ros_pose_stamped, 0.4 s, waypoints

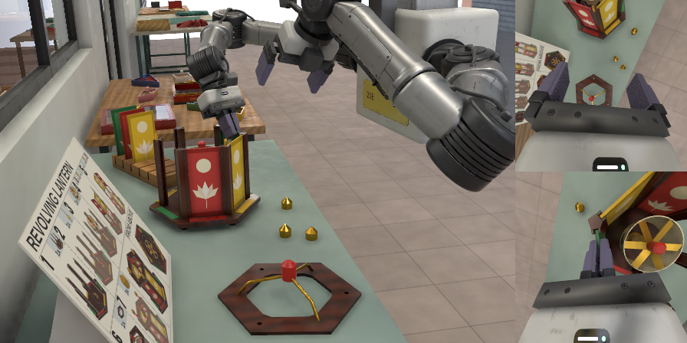R 434 -95 177, -18 50 -85, 94 34 0, 3. L 402 194 350, 23 -54 -81, -97 -4 -24, 94. Base. Camera 768 1149 548, -28 -90 -35, -95 31 -3
right_pose: {position: {x: 0.4343, y: -0.0953, z: 0.1768}, orientation: {x: -0.552, y: -0.786, z: -0.159, w: 0.226}}
right_gripper: {position: 0.0030}
left_pose: {position: {x: 0.4020, y: 0.1938, z: 0.3503}, orientation: {x: 0.661, y: -0.684, z: 0.286, w: 0.111}}
left_gripper: {position: 0.0940}
base: {forward: 0.0000, left: 0.0000, turn_left: 0.000}

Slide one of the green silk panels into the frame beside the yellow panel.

right_pose: {position: {x: 0.4353, y: -0.0954, z: 0.1767}, orientation: {x: -0.553, y: -0.786, z: -0.160, w: 0.225}}
right_gripper: {position: 0.0269}
left_pose: {position: {x: 0.4020, y: 0.1937, z: 0.3504}, orientation: {x: 0.661, y: -0.684, z: 0.286, w: 0.111}}
base: {forward: -0.0007, left: 0.0001, turn_left: 0.000}
